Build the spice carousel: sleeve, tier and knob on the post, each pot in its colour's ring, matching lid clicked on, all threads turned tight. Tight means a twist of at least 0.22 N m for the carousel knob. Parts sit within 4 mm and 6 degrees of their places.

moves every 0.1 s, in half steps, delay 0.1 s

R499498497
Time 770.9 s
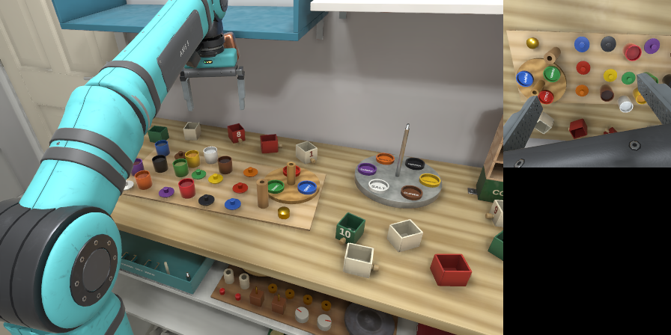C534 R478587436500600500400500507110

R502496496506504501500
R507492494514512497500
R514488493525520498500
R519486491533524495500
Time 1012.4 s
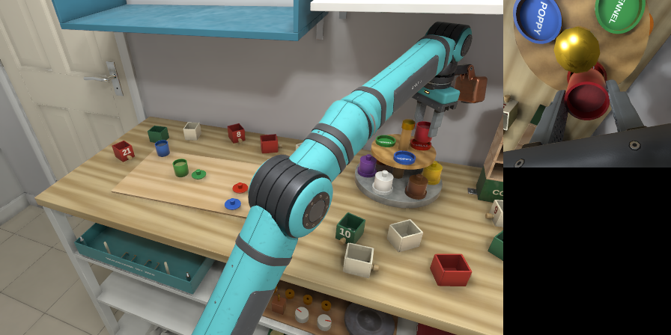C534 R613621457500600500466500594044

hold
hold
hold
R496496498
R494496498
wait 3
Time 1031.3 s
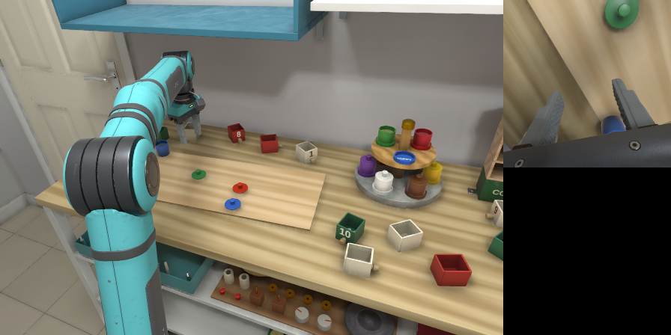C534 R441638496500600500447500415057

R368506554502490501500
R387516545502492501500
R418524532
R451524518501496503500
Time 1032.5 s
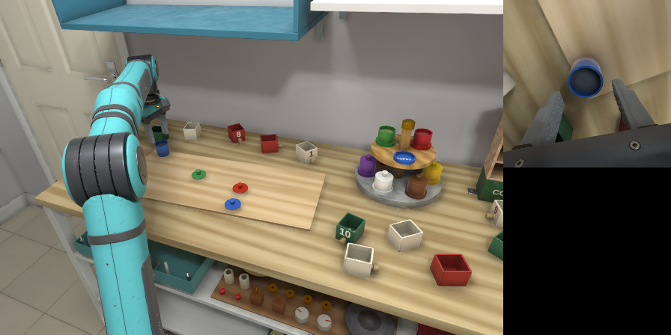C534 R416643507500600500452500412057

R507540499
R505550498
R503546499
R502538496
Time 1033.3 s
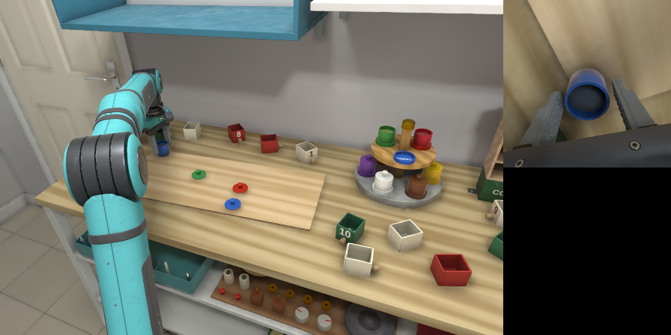C534 R417653507500600500452500412057

R503496499500500500460
R503496499500500500460
R501496498500500500490
R501496498500500500490
R501496498500500500490
hold
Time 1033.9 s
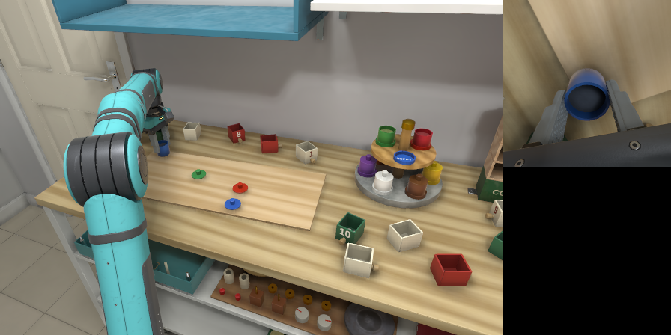C534 R417653507500600500452500412044

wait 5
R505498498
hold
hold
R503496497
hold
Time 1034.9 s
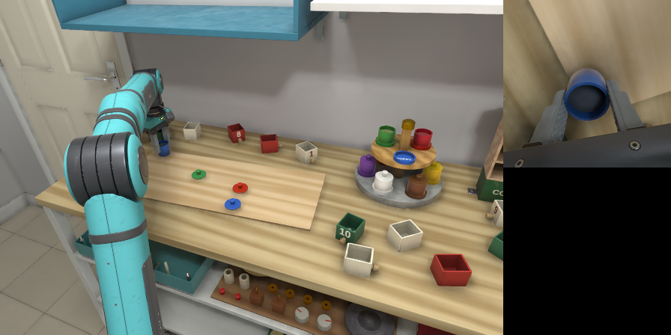C534 R417653507500600500452500412044

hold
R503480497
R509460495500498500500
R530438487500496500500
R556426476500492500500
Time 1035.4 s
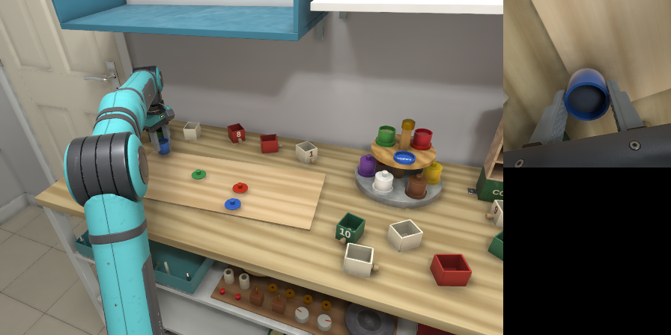C534 R419649506500600500453500412045

R589434465500488500500
R616452454500484500500
R633468449500482500500
R641478446500480500500
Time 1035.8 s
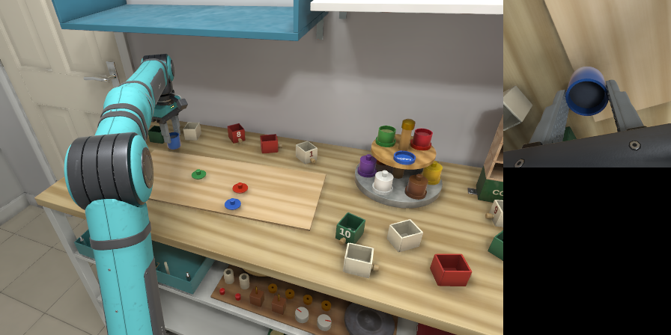C534 R434641500500600500460500408044

R644482445500480500500
R645484443500478500500
R645484443500478500500
R645484443501480498500
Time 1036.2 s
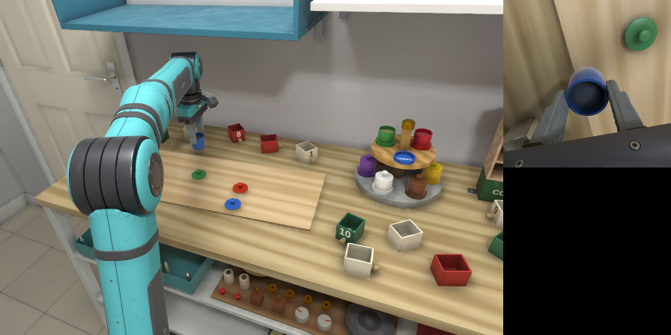C534 R457638492499600500471500404044

R645484443501480498500
R645484443499480497500
R644484445498480499500
R644482445498480499500
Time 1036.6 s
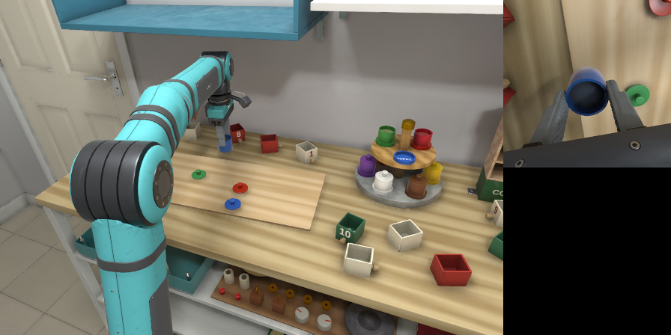C534 R480636483500600500482500402044

R642482444500480500500
R642482444501480498500
R642482444501480498500
R644480445499480497500
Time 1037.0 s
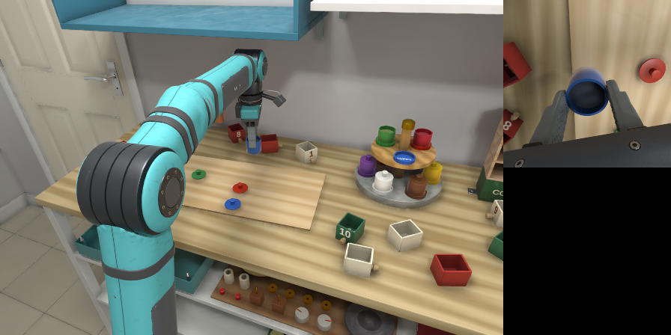C534 R502634475500600500493500400044

R644480445498480499500
R644478445498480499500
R642478444501478498500
R641476446501478498500
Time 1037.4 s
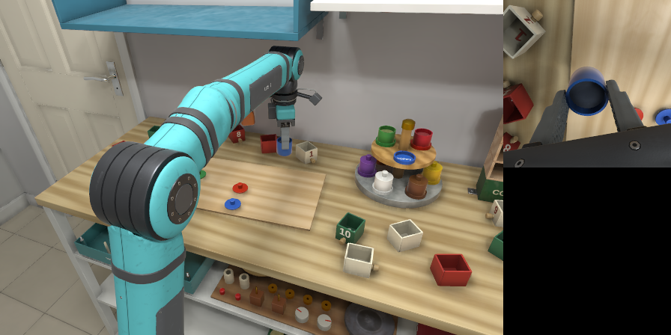C534 R525631467499600500504500400044

R641474446501480498500
R641474446498480499500
R643472446498480499500
R640470447499480497500
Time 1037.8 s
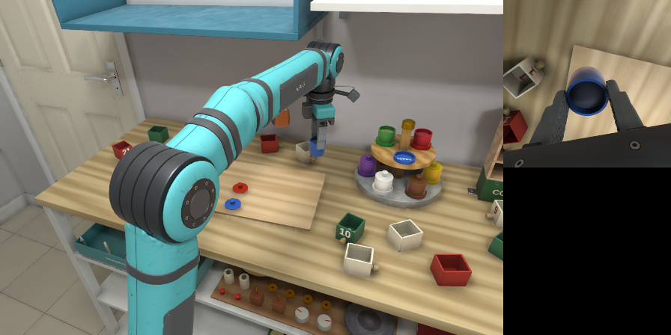C534 R548628458499600500516500401044

R640468447501480498500
R640468447501480498500
R642468448501480498500
R640468447498478499500
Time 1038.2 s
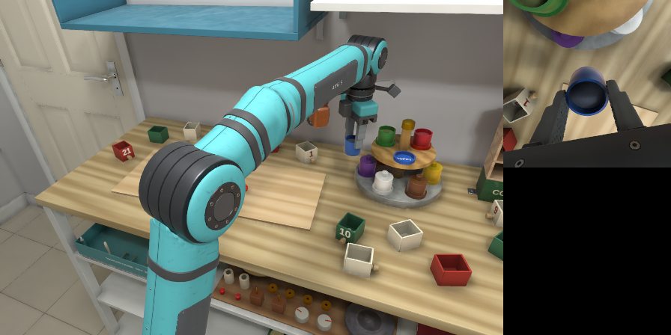C534 R570623450500600500527501404044

R638472449498480499500
R632476452498480499500
R606490461501484498500
R574502471
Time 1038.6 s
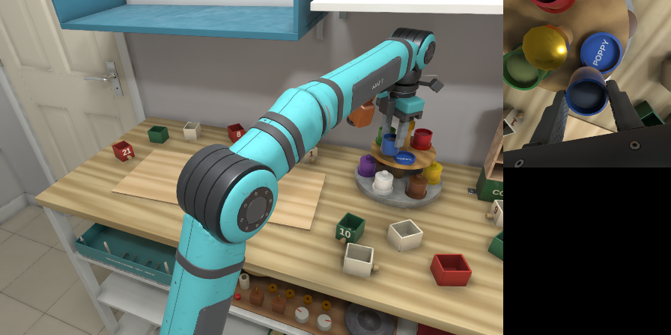C534 R591620443499600500537500407044

R540504483501494498500
hold
hold
hold
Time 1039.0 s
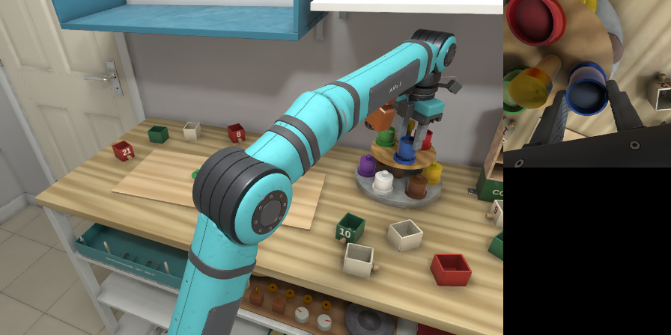C534 R597621441500600500539500408044

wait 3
R496498498
R494498499
hold
hold
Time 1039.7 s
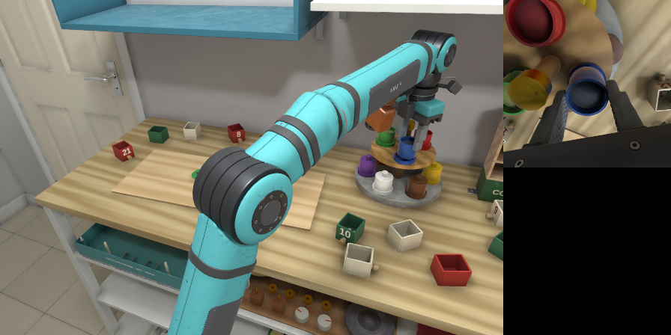C534 R596621441500600500539500408044

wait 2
R495500496
R495504496
R494508498
R496512498
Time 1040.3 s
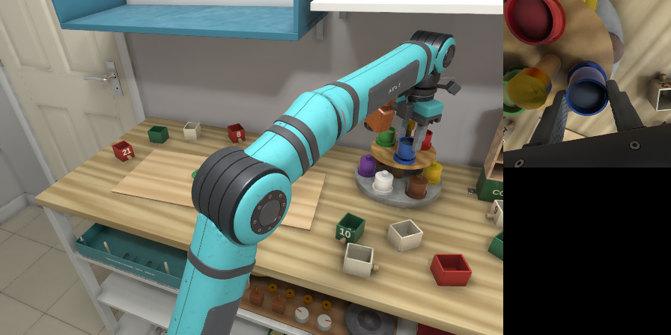C534 R596622441500600500539500408044

R496512498
R496510498
R497506497
hold
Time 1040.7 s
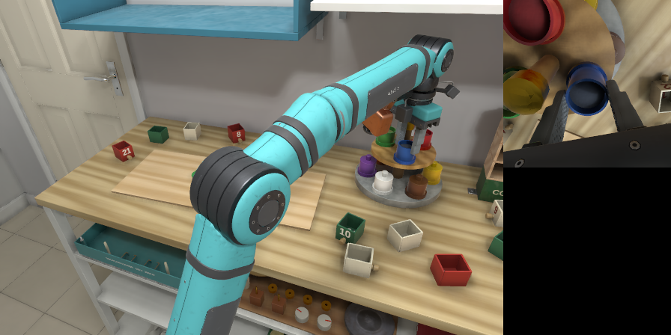C534 R596624441500600500539500408044

hold
hold
R498498499500500500510
hold
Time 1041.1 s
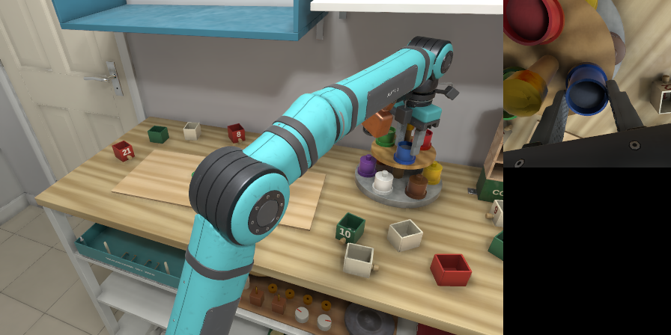C534 R596624441500600500539500408045

hold
hold
R496488498
R493472497500502500500
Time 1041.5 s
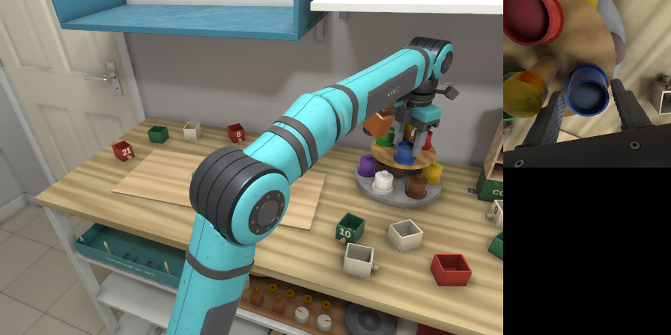C534 R596624441500600500539500408054

R477460499500504500500
R450456500500510500500
R417468501500516500500
R384488502500524500500
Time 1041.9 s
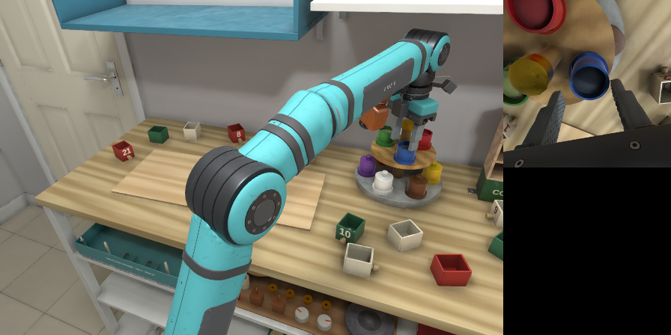C534 R590619442500600500535500406054

R364508502500528500473
R353522506500530500500
R353528508500532500500
R352532510500532500500
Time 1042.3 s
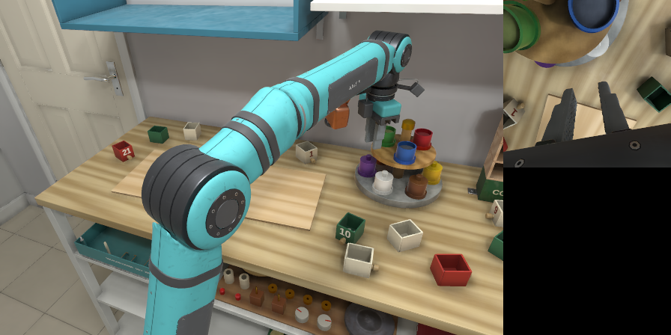C534 R568621443500600500520500402027

R350534509500530500500
R350534509502530501500
R350532509502530501500
R351530512502532501500
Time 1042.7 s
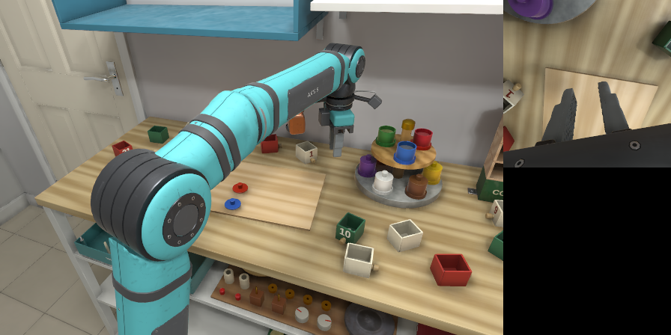C534 R545627445501600500503500400027

R350528514499532502500
R350526514499530502500
R348524513501530503500
R348522513502530501500
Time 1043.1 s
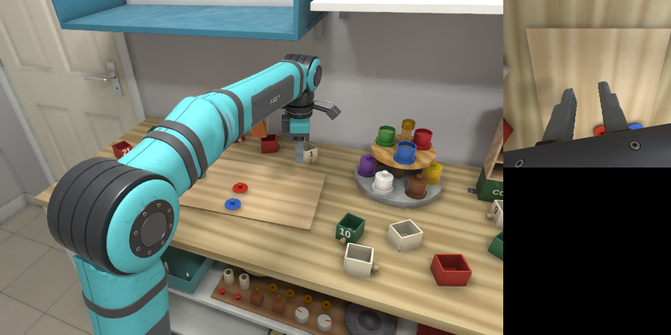C534 R522632447501600499486499401027

R348522515502530501500
R348520515502530501500
R357528514501528503500
R375540511501526503500
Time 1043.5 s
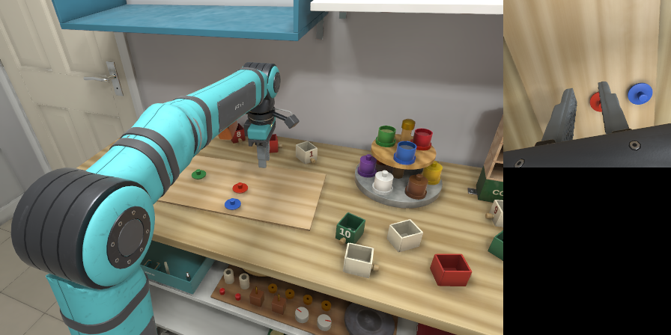C534 R498636449501600500470500405027

R405550509499520502500
R439554506
R466544503500506500500
hold
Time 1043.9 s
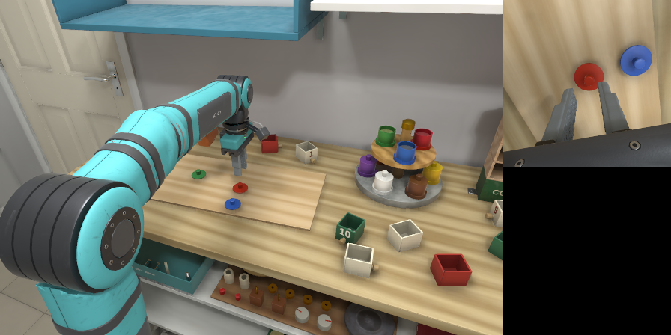C534 R486644451500600499462499408027

R494512498
hold
hold
hold
